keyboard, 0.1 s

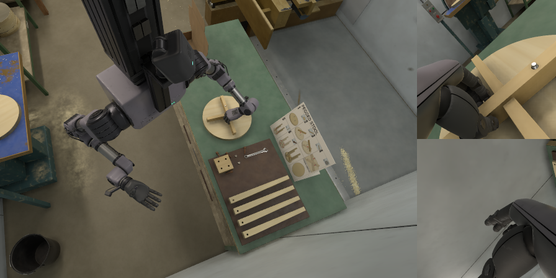R -209 1035 177, 49 -83 -28, 68 56 -47, 96, tips 15 -12 123, 26 105 124, 5 106 125, -16 106 122, -40 102 103. L 226 1484 807, -4 100 3, 99 4 13, 14, tips 15 -33 124, 22 -63 125, 5 -61 125, -12 -59 121, -31 -59 109. Base. Camera 2409, 5 92 40, 100 -5 0

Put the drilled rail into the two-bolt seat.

L> f1 x14
